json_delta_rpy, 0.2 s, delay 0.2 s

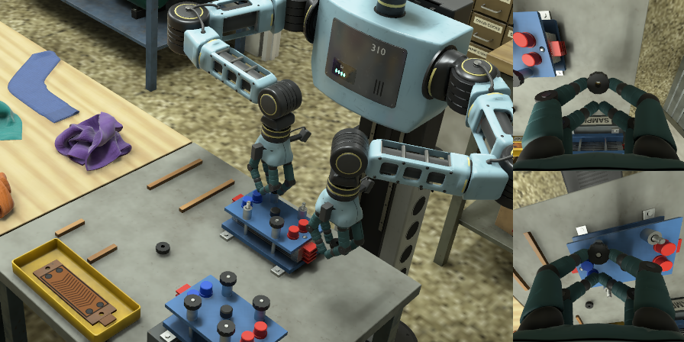R 365 -23 112, 0 0 -100, 22 98 0, 22, tips 19 -19 130, 19 19 130, -19 5 126, -19 -5 126. L 448 211 144, -1 0 -100, 4 100 0, 23, tips 19 19 130, 19 -20 131, -19 -7 127, -19 8 127. Base. Camera 1441 819 1125, -63 -52 -58, -68 73 9

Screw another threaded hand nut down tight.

{"right": {"position": {"x": -1.0, "y": -3.3, "z": -0.2}, "rotation": {"roll": -0.2, "pitch": 0.0, "yaw": -10.4}, "grip": 0.06, "thumb": {"thumb_x": 0.1, "thumb_y": -4.1, "thumb_z": 2.7}, "index": {"index_x": 0.0, "index_y": 5.4, "index_z": 4.9}, "middle": {"middle_x": 0.0, "middle_y": 4.8, "middle_z": 3.8}, "ring": {"ring_x": 0.0, "ring_y": -5.1, "ring_z": 3.8}}, "left": {"grip": 0.07, "index": {"index_x": 0.0, "index_y": -1.0, "index_z": 0.5}, "middle": {"middle_x": 0.0, "middle_y": -0.9, "middle_z": 0.5}, "ring": {"ring_x": 0.0, "ring_y": 0.9, "ring_z": 0.5}}}
